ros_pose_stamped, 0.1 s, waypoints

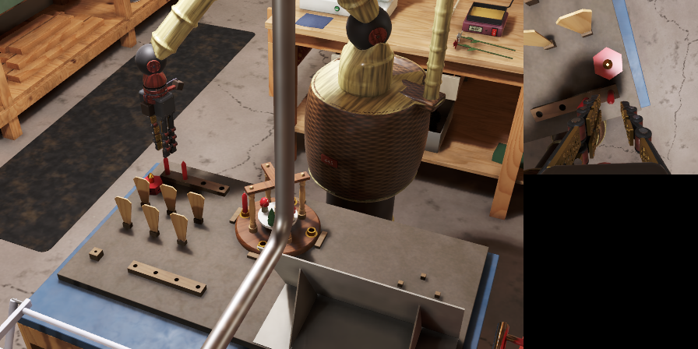R 561 -332 137, 0 0 -100, 2 -100 0, 31. Base. Camera 1538 907 1245, -59 -52 -62, -65 76 -3
pose: {position: {x: 0.5607, y: -0.3316, z: 0.1371}, orientation: {x: -1.000, y: -0.011, z: 0.001, w: 0.001}}
gripper: {position: 0.0312}
base: {forward: 0.0000, left: 0.0000, turn_left: 0.000}

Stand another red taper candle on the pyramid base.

pose: {position: {x: 0.5607, y: -0.3316, z: 0.1171}, orientation: {x: -1.000, y: -0.012, z: -0.001, w: 0.003}}
base: {forward: 0.0001, left: 0.0002, turn_left: 0.000}
